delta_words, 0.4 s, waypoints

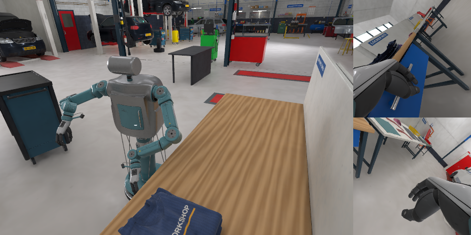R -718 690 1053, 0 100 0, -35 0 -94, 36, tips 15 21 125, 21 72 125, 4 73 125. L -257 915 837, 18 93 -32, -10 34 93, 6, tips 15 -37 125, 21 -57 126, 4 -57 125. Base. Camera 1623, -1 45 89, 100 3 0

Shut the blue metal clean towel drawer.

R right 1 up 1 tipaway 0t500499500 L right 17 up 1 near 8 ccw 1 open 4t500500500i500500500m498494502 B500500500
